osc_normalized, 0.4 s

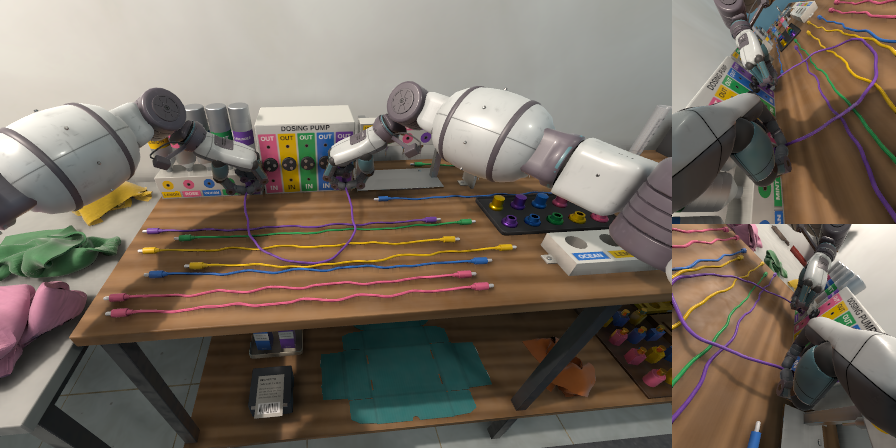R 932 -86 836, 20 6 -98, 12 99 9, 0, tips 24 49 134, 27 68 135, 9 54 88. L 931 160 836, 23 -5 -97, -14 99 -9, 0, tips 24 -48 134, 28 -66 135, 9 -55 88. Base. Head -5 38. Camera 261 -7 1248, 78 -6 -62, -8 -100 0

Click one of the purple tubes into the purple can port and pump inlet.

[0.022, -0.002, -0.003, 0.000, 0.000, 0.000, 1.00, 0.000, 0.000, 0.000, 0.000, 0.000, 0.000, 0.000, 0.000, 0.000, 0.016, 0.004, -0.005, 0.000, 0.000, 0.000, 1.00, 0.000, 0.000, 0.000, 0.000, 0.000, 0.000, 0.000, 0.000, 0.007, 0.000, 0.000, 0.000, 0.000, 0.000]
